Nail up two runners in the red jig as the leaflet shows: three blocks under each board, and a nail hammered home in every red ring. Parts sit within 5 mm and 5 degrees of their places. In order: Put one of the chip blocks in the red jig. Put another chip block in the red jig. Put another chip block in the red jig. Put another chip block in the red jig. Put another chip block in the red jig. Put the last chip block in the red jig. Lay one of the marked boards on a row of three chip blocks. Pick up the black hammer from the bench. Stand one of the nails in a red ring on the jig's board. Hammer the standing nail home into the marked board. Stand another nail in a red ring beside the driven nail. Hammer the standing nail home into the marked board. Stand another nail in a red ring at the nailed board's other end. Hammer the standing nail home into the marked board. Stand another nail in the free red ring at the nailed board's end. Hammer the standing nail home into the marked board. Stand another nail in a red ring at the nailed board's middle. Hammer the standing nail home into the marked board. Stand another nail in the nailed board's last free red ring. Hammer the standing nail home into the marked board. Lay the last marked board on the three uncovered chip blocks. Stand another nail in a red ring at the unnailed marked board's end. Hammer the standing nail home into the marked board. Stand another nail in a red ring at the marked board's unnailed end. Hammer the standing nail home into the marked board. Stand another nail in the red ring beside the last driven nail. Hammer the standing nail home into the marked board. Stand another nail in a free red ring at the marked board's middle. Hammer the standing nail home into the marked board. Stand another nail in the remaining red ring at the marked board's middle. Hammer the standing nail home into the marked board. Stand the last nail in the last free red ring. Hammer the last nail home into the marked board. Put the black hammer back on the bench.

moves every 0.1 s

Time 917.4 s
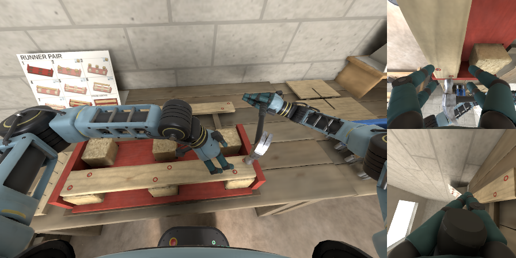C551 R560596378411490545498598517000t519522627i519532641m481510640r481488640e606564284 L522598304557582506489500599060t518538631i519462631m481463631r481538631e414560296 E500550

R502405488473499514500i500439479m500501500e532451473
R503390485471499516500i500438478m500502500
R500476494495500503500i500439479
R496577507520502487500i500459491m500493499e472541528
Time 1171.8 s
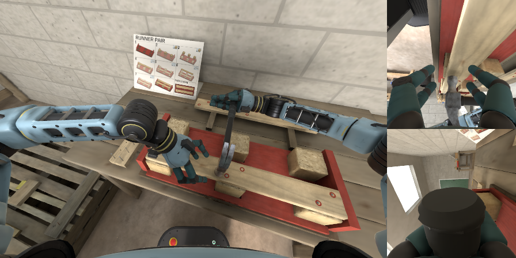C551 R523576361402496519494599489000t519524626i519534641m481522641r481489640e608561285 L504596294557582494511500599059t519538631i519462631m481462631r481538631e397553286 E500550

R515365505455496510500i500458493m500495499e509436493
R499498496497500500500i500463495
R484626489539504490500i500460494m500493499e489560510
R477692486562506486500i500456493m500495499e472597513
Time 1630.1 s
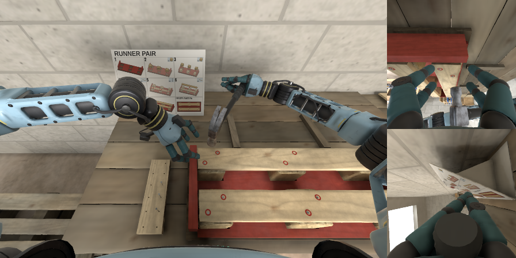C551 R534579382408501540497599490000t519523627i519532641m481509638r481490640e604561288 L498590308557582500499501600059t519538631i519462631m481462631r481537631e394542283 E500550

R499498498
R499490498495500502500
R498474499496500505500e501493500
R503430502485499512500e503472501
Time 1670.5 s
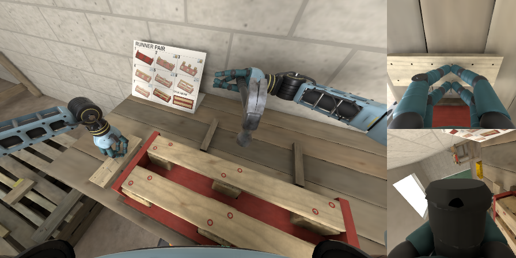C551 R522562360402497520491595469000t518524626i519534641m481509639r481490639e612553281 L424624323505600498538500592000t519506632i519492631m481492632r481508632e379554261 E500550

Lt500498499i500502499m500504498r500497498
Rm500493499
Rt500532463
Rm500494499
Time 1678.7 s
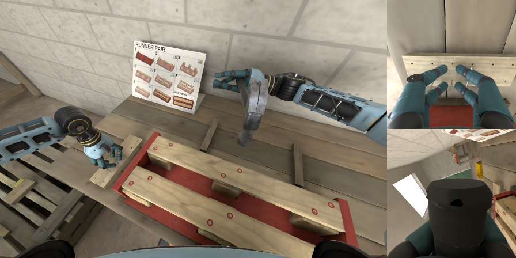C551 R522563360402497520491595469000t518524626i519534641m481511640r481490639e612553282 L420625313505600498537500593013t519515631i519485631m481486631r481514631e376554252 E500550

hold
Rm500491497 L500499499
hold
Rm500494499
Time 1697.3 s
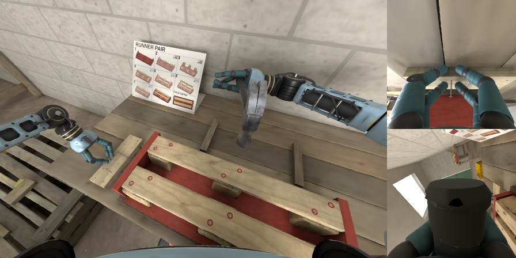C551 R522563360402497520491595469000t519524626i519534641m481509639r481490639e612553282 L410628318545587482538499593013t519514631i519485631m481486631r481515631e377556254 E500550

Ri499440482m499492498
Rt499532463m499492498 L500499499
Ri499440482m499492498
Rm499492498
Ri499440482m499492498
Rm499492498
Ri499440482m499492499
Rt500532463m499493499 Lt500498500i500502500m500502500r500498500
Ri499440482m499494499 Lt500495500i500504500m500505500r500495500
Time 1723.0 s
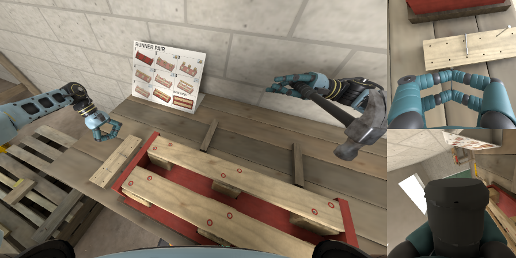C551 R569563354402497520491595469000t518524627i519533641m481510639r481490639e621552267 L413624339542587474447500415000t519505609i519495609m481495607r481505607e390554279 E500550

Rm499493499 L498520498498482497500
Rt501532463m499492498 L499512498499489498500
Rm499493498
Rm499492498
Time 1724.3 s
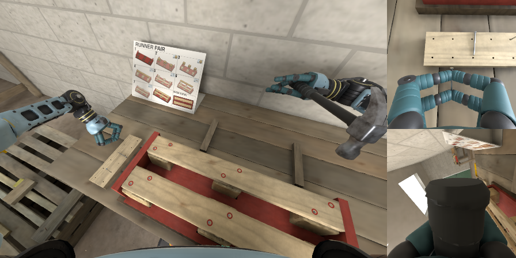C551 R568563354402497520491595469000t518524627i519533641m481514640r481490639e621552267 L413630339548585480462500408000t519505609i519495609m481495607r481505607e389556278 E500550

Rm499491498
Rm499491498 L500500498
Rm499490498 L502501498
Rm499488497 L503504497
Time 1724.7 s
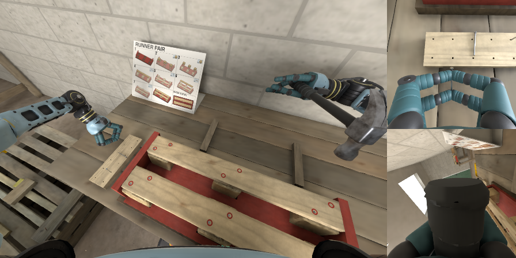C551 R568563354402497520491595469000t518524626i519533641m481512640r481490639e621552267 L413630339548585480462500408000t519505609i519495609m481495607r481505607e389556277 E500550

Rm499489497 L506508496
Rm499489497 L507511495
Rm499490498 L506511496
Rm499490498 L503509497501499500500
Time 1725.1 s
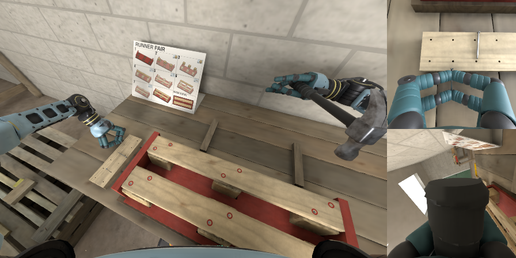C551 R568563354402497520491595469000t518524627i519533641m481509639r481490639e621552267 L416634338548585480462500408000t519505609i519495609m481495607r481505607e389557277 E500550

Rm499491498
Rt500532463m499492498
Rm499489497
Rm499488497
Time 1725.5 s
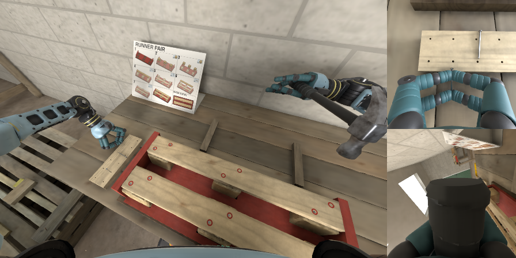C551 R568563354402497520491595469000t518524627i519533641m481510640r481490639e621552267 L416634338548585481463500407000t519505609i519495609m481495607r481505607e388558277 E500550

Rm499489497
Rm499492498 Lm500503497r500497497
Rm499493498 Lm500501499r500499499
Rm499494498 Lt500501500i500499500m500499500r500501500
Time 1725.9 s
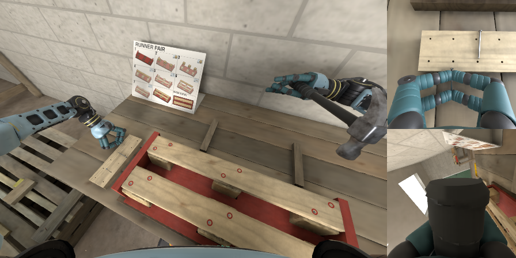C551 R568563354402497520491595469000t518524627i519533641m481508639r481490639e621552267 L416634338548585481463500407000t519505609i519495609m481495607r481505607e388558277 E500550

Rm499494498 Lt500504500i500496500m500497500r500503500
Rt501532463m499493498 Lt500506500i500494500m500494500r500506500
Rm499494499 Lt500507500i500493500m500494501r500506501
Rm499495499 Lt500506500
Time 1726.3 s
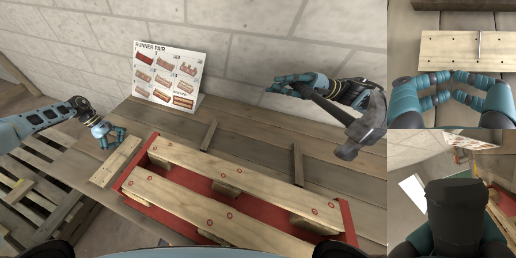C551 R569563354402497520491595469000t519524627i519533641m481509639r481490639e621552267 L416634338548585481463500407005t519511609i519490609m481490608r481511608e388558277 E500550

Rm499494499 Lm500497501
Rm499492498 Lt500503501
Rm499492498 Lr500501501
Rt500532463m499492498 Lt500501501
Rm499492498
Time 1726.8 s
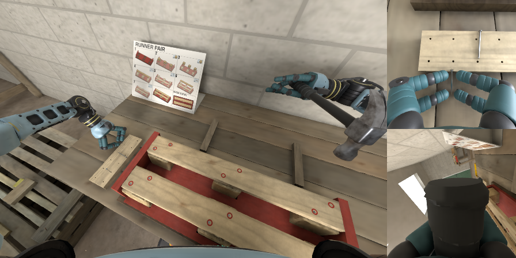C551 R568563354402497520491595469000t519524627i519533641m481509639r481490639e621552267 L416634338548585481463500407010t519514609i519488609m481488609r481512609e388558277 E500550

Rm499492498 Lt500500501
Rt499532463m499492498
Rm499492499 Lt500499501
Rm499492499 L499498499
Rm499494499 L497495500
Rm499494499 L495489501500501500500
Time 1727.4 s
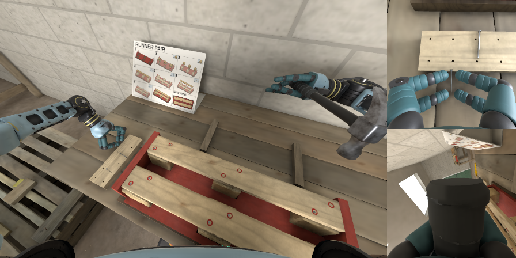C551 R569563354402497520491595469000t518524627i519533641m481512640r481490639e621552267 L415634338548585481463500407009t519513610i519487609m481488609r481512609e388557277 E500550

Rm499494499 L494485500501503501500
Rm499493499 L497483497502509503500t500500499
Rm499491498 L501483493504514505500
Rm499490498 L505483491505518507500
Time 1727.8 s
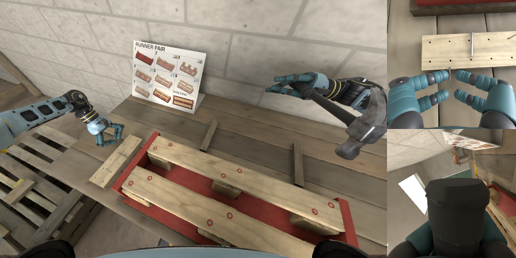C551 R569563354402497520491595469000t518524627i519533641m481515641r481490639e621552267 L414629337544587479455501411009t519513609i519487609m481488609r481512609e388555276 E500550

Rm499490498 L506484489505520507500
Rm499488497 L507486489505520507500
Rt500532463m499488497 L507487489506521507500e497488498
Rm499489497 L507489488507520507500e497489495
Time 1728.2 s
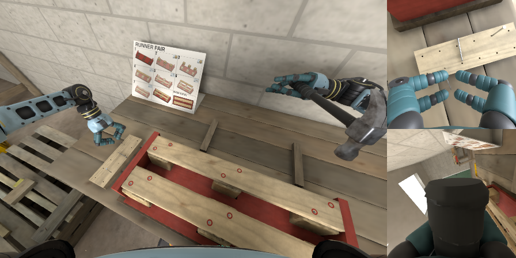C551 R568563354402497520491595469000t518524627i519533641m481510639r481490639e621552267 L416624334530592476434502425009t519513609i519487609m481488609r481512609e386551275 E500550

Rm499490498 L507490488507520506500e497488495
Rm499490498 L507493488508520505500e496492494
Rm499491498 L507494488508520505500e495494492
Rm499491498 L507497487509520504500
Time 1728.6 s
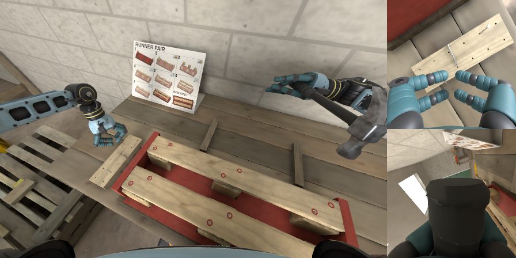C551 R568563354402497520491595469000t518524627i519533641m481511640r481490639e621552267 L419621330517596479418502443009t519513609i519487609m481488609r481512609e384547272 E500550

Rm499489497 L507498487509520504500
Rm499490497 L507499487509520504500
Rm499491498 L507499487509520504500
Rt501532463m499492498 L507499487509520503500
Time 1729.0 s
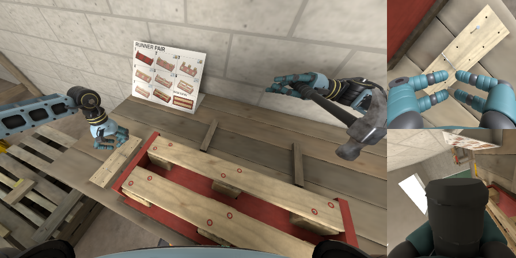C551 R568563354402497520491595469000t518524627i519533641m481509639r481490639e621552267 L421621327509599486407503462009t519513609i519487609m481488609r481512609e382547268 E500550

Rm499492498 L507499487509521503500
Rm499491498 L507499487509520503500
Rm499492498 L506499488509522503500
Rm499493498 L504499491507534502500
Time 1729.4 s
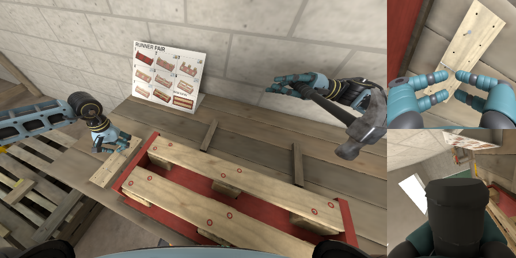C551 R568563354402497520491595469000t519524627i519533641m481510640r481490639e621552267 L424621323501600497401501490009t519513609i519487609m481488609r481512609e379547263 E500550

Rm499492498 L502499495504547501500
Rt500532463m499492498 L500499498501557500500e501497501
Rm499492498 L499500499500560500500
Rm499492498 L499500499500562500500
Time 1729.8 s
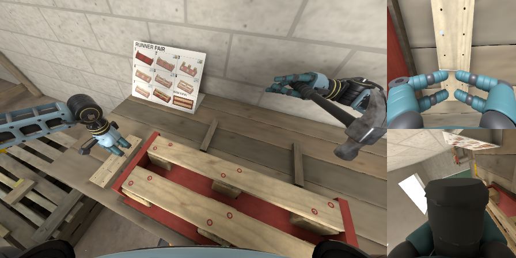C551 R568563354402497520491595469000t519524627i519533641m481509639r481490639e621552267 L424620322500600500414500550009t519513609i519487609m481488609r481512609e379547262 E500550

Rt499532463m499492498 L500500499500562500500
Rm499492498 L500499499500562500500
Rm499492498 L499500499500561500500
Rm499492498 L499500499500561500500e501498502
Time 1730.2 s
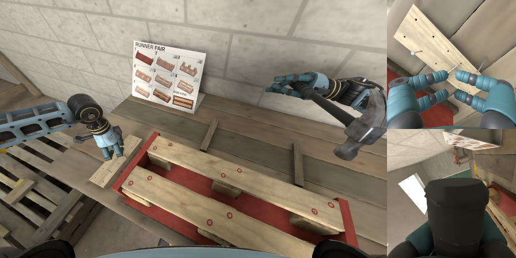C551 R568563354402497520491595469000t518524627i519533641m481508639r481490639e621552267 L424620322500600500471500596009t519513609i519487609m481488609r481512609e379547262 E500550

Rm499492498 L499499499500558500500
Rm499492499 L499499499501541500500
Rm499493499
Rm499494499
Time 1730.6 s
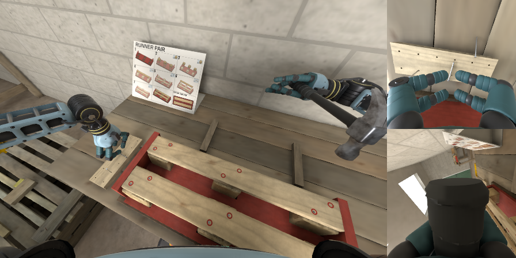C551 R568563354402497520491595469000t518524627i519533641m481511640r481490639e621552267 L424621322500600500525500597009t519513609i519487609m481488609r481512609e379547262 E500550

Rm499494499 L500500498500501500500
Rm499494499
Rm499493499 L500499499500503500500
Rm499492499 L499499499500520500500
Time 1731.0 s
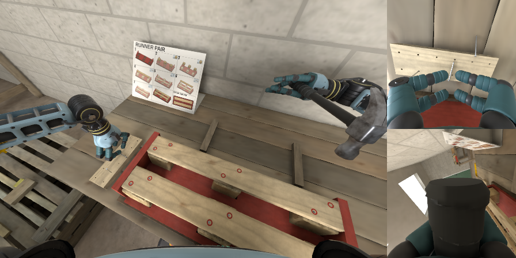C551 R568563354402497520491595469000t518524627i519533641m481515641r481490639e621552267 L424621322500600500526500596009t519513609i519487609m481488609r481512609e379547262 E500550

Rt500532463m499491498 L499499499500540500500
Rm499490498 L499500499500555500500
Rm499491498 L499500499500560500500e502498503
Rm499488497 L499500499500562500500
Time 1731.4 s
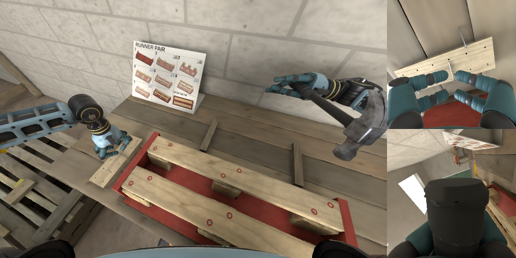C551 R568563354402497520491595469000t518524627i519533641m481512640r481490639e621552267 L424621322500600500574500568009t519513609i519487609m481488609r481512609e379547262 E500550

Rm499489497 L499499499500562500500
Rm499490498 L500499498500562500500
Rm499491498 L499500498500561499500
Rm499491498 L499500499500561499500e500498500
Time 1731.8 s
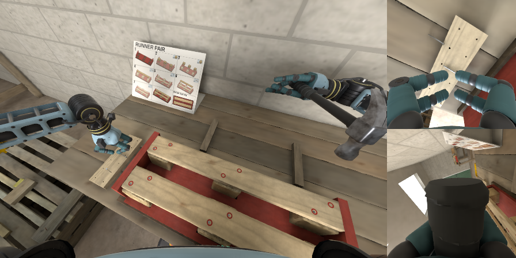C551 R568563354402497520491595469000t518524627i519533641m481510640r481490639e621552267 L424621322500600500600500499009t519513609i519487609m481488609r481512609e379547262 E500550

Rt501532463m499491498 L499500499500561499500
Rm499491498 L500499499501562500500
Rm499491498 L500500499500562500500
Rm499490498 L499499499500562500500
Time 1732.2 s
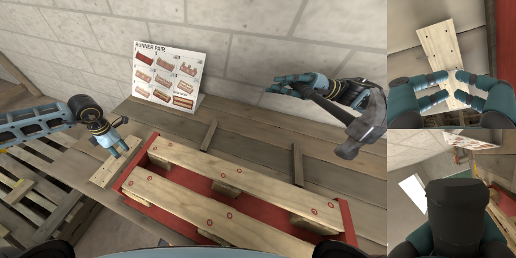C551 R568563354402497520491595469000t519524627i519533641m481512640r481490639e621552267 L424621322500600500572500431009t519513609i519487609m481488609r481512609e379547262 E500550

Rm499490498 L499500499500561500500e502498503
Rm499488497 L499499499500561500500
Rt500532463m499487497 L499499499500558500500
Rm499488497 L499499499500541500500
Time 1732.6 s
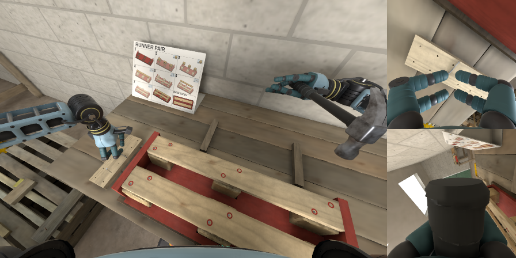C551 R568563354402497520491595469000t519524627i519533641m481511640r481490639e621552267 L424620322500600500507500400009t519513609i519487609m481488609r481512609e379547262 E500550

Rm499489497
Rt499532463m499490497
Rm499491498
Rm499492498 L500500498500500500500
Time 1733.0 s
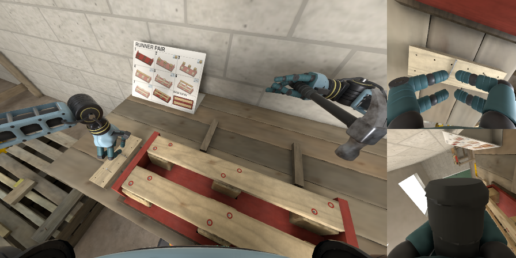C551 R569563354402497520491595469000t518524627i519533641m481508639r481490639e621552267 L424620322500600500489500401009t519513609i519487609m481488609r481512609e379547262 E500550

Rm499492498 L500500498500504500500
Rm499493498 L500500498500521500500
Rm499493498 L499500499500537500500
Rm499493498 L499502499500534500500
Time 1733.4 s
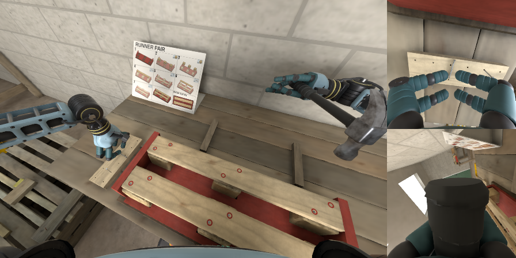C551 R568563354402497520491595469000t518524627i519533641m481508639r481490639e621552267 L424621322500600500469500405009t519513609i519487609m481488609r481512609e379547262 E500550

Rm499494499 L499505499
Rm499494499 L499510499500506499500
Rm499494499 L499515499
Rm499493498 L499519499e503502506
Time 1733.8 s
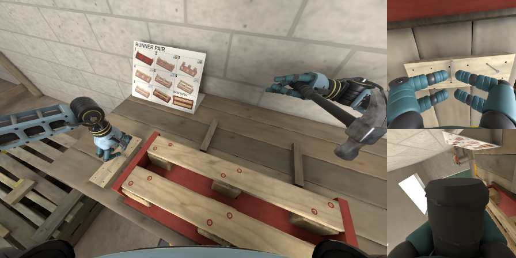C551 R568563354402497520491595469000t518524627i519533641m481511640r481490639e621552267 L424624322500600500453500412009t519513609i519487609m481488609r481512609e379548263 E500550

Rt500532463m499492498 L499519499e503502506
Rm499492498 L499513499e502500504
Rm499491498
Rm499491498
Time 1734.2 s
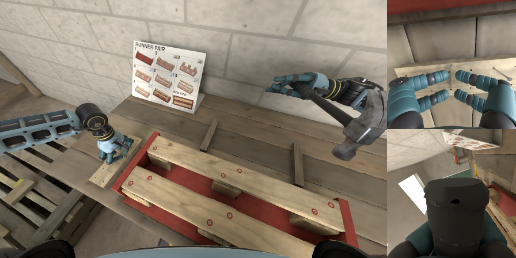C551 R568563354402497520491595469000t518524627i519533641m481510639r481490639e621552267 L424629322500600500453500412009t519513609i519487609m481488609r481512609e380548264 E500550

Rm499491498
Rm499492498
Rm499492498 L500500499
Rm499492499 L500504499
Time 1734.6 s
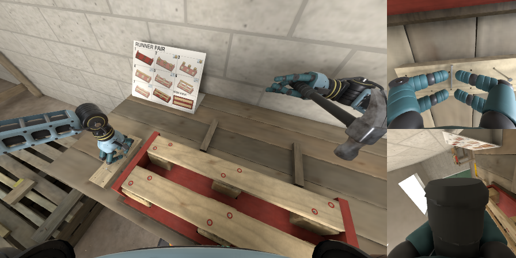C551 R568563354402497520491595469000t518524627i519533641m481509639r481490639e621552267 L424629322500600500453500412009t519513609i519487609m481488609r481512609e380548264 E500550

Rt501532463m499492498 L500508499
Rm499493499 L499509499
Rm499491498 L499508499501500501500
Rm499491498
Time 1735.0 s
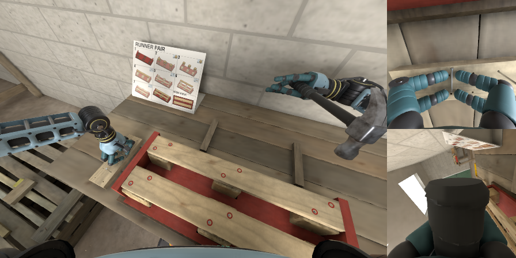C551 R568563354402497520491595469000t519524627i519533641m481513640r481490639e621552267 L424632322500600500453500412009t519513609i519487609m481488609r481512609e380549265 E500550

Rm499490498
Rm499490498 Lt500500501
Rt500532463m499489498 Li500500501
Rm499490498
Rm499489498 Lt500500501
Rt499532463m499489498 Lr500501501
Rm499488498 Lt500495501i500505501m500504501r500496501
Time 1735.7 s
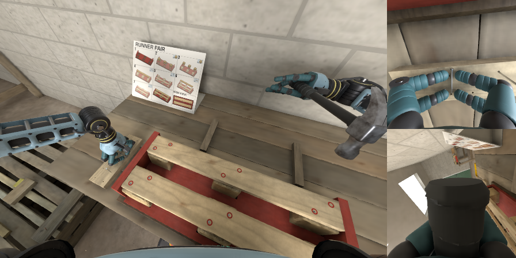C551 R568563355402497520491595469000t519524627i519533641m481515641r481490639e621552267 L424632322500600500453500412008t519512609i519488609m481488609r481512609e380549265 E500550

Rm499488497 Lr500495500
Rm499487497 Lt500495500i500505500m500505500r500495500
Rm499488497 Lt500495500i500505500m500505500r500495500
Rm499487496 Lt500498499i500503498m500503498r500497498
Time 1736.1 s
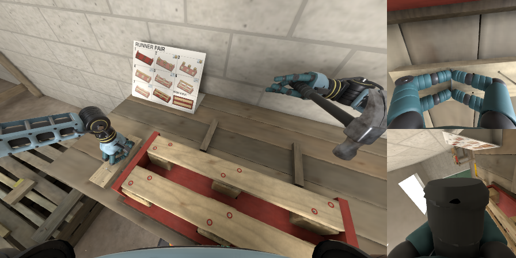C551 R568563355402497520491595469000t518524627i519533641m481510639r481490639e621552267 L424632322500600500453500412000t519506609i519493609m481493609r481507609e380549265 E500550

Rm499488497 Lt500495496i500508494m500508494r500492494
Rm499488497 Lt500498498i500504497m500504497r500496497
Rm499489497 Lt500499500i500502499
Rm499491497
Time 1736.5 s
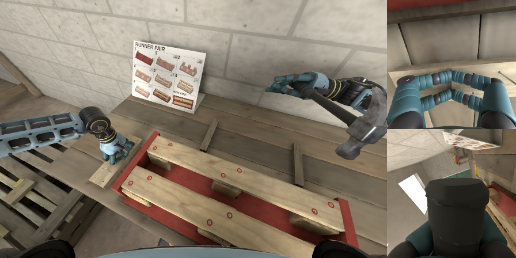C551 R568563354402497520491595469000t518524627i519533641m481507639r481490639e621552267 L424632322500600500453500412000t519505607i519495607m481494608r481506608e380549265 E500550

Rm499492498 L499499498
Rt500532463m499492498 L499497499
Rm499492498 L499494499
Rm499492498 L499492499
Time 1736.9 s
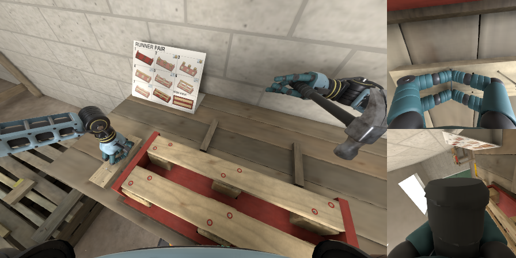C551 R568563354402497520491595469000t518524627i519533641m481508639r481490639e621552267 L424631322500600500453500412000t519505608i519495608m481494608r481506608e380549265 E500550

Rm499493498 L499491498i500503499
Rm499493498 L500491498
Rm499492498 L500494499
Rm499491498
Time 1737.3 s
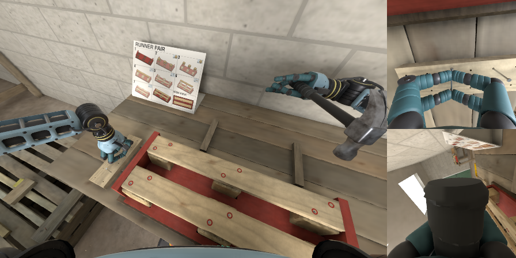C551 R568563354402497520491595469000t518524627i519533641m481508639r481490639e621552267 L424628322500600501453500412000t519505608i519495608m481494608r481506608e380548264 E500550

Rm499491498
Rt501532463m499492498
Rm499494499
Rm499494499 L499499499
